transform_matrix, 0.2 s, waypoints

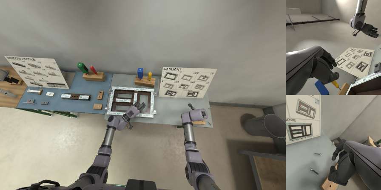R 418 -424 79, 1 0 -100, 36 -93 0, 8, tips 15 30 108, 22 62 110, 5 43 74, -11 40 66, -27 37 59. L 433 25 154, 75 -48 -46, -19 51 -84, 18, tips 15 -31 124, 22 -64 125, 5 -64 125, -11 -40 66, -27 -37 60. Base. Camera 216 4 944, 36 3 -93, 8 -100 0
right matrix: 0.931 0.364 0.010 0.418 0.364 -0.931 0.002 -0.424 0.010 0.001 -1.000 0.079; gripper: 0.008; thumb: 0.015 0.030 0.108; index: 0.022 0.062 0.110; middle: 0.005 0.043 0.074; ring: -0.011 0.040 0.066; little: -0.027 0.037 0.059
left matrix: -0.638 -0.189 0.747 0.433 -0.713 0.511 -0.480 0.025 -0.291 -0.839 -0.461 0.154; gripper: 0.018; thumb: 0.015 -0.031 0.124; index: 0.022 -0.064 0.125; middle: 0.005 -0.064 0.125; ring: -0.011 -0.040 0.066; little: -0.027 -0.037 0.060
base: 0.000 0.000 0.000

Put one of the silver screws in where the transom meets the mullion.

right matrix: 0.980 0.201 0.001 0.427 0.201 -0.980 0.001 -0.403 0.001 -0.001 -1.000 0.050; gripper: 0.007; thumb: 0.016 0.030 0.109; index: 0.022 0.062 0.109; middle: 0.005 0.044 0.074; ring: -0.011 0.041 0.066; little: -0.027 0.037 0.060
left matrix: -0.637 -0.194 0.746 0.434 -0.715 0.510 -0.478 0.025 -0.288 -0.838 -0.463 0.155; thumb: 0.015 -0.030 0.124; ring: -0.011 -0.040 0.067; little: -0.027 -0.037 0.058
